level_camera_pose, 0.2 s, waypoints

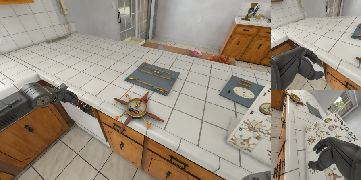R 636 396 6, 0 100 0, -24 0 97, 32, tips 13 17 104, 20 61 105, 5 62 106, -8 34 55, -18 32 50. L -313 438 404, 45 88 17, 52 -10 -85, 32, tips 13 -17 105, 20 -61 105, 5 -62 105, -8 -34 55, -18 -33 50. Base. Head -14 42. Camera 553, 0 67 74, 100 0 0
R659599251500600500476500597032t500500500i500500500m500500500r500500500l500500500 L422610351545588517552490415032t500500500i500500500m500500500r500500500l500500500 B500500500 E500500

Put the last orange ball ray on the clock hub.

L421610351545587517552490415032t499501500 B527549497
